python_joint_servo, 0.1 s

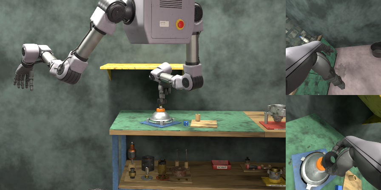R joints -2 7 100 -17 -70 43, 456 -371 154, -1 1 -100, 78 -62 -1, 51, tips 16 11 125, 23 77 126, 5 77 125, -12 43 56, -28 40 51. L joints 23 24 89 24 -75 -1, 593 426 274, 0 0 -100, -100 0 0, 96, tips 15 12 123, 26 -105 124, 5 -106 125, -16 -106 122, -40 -102 103. Torso joints 685. Base. Camera -1390 1046 530, 81 -56 -15, -57 -82 0
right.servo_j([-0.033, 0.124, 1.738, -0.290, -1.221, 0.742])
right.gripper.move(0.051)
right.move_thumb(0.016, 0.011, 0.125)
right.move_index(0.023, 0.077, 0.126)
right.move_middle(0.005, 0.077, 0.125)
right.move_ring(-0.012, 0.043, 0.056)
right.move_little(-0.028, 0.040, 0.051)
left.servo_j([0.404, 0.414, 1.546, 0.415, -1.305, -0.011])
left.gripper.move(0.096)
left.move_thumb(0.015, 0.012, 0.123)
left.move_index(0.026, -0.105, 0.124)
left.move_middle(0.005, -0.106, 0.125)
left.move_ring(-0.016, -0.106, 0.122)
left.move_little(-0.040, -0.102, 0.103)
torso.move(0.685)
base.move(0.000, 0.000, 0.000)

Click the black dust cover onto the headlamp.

right.servo_j([-0.025, 0.101, 1.724, -0.310, -1.202, 0.732])
right.gripper.move(0.035)
right.move_thumb(0.021, 0.066, 0.104)
right.move_index(0.020, 0.046, 0.116)
right.move_middle(0.005, 0.050, 0.115)
left.servo_j([0.404, 0.415, 1.545, 0.417, -1.306, -0.011])
